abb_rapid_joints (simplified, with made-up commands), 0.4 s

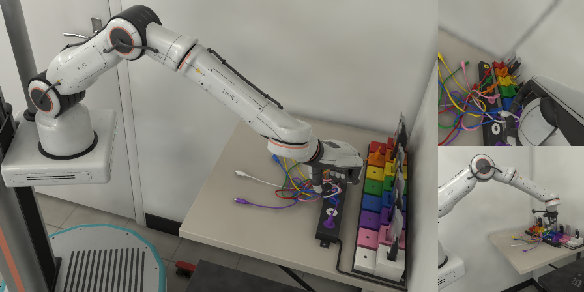R joints 31 44 73 -109 -53 96, 783 -263 109, 21 -2 -98, 86 48 18, 0, tips 24 52 155, 26 79 157, 9 64 89, -14 61 79, -31 59 72. Torso joints 525. Base. Camera 392 -1119 919, 8 79 -61, 100 -9 2
MoveAbsJ [31.3,44.5,73.2,-109.4,-52.7,95.6], v10, fine, tool0;
g_MoveTo 0.0;
Set_thumb [23.6,52.0,154.6];
Set_index [25.9,79.0,157.0];
Set_middle [9.1,63.7,88.7];
Set_ring [-14.0,61.3,79.3];
Set_little [-31.3,59.4,72.2];
Set_torso [524.7];
Set_base [0.0,0.0,0.0];

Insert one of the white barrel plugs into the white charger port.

MoveAbsJ [26.0,38.9,83.8,-112.1,-24.9,82.1], v150, fine, tool0;
Set_thumb [26.0,67.8,146.7];
Set_index [28.9,64.3,148.9];
Set_middle [9.2,63.8,88.6];
Set_ring [-14.2,61.7,79.0];
Set_little [-30.8,59.4,72.2];
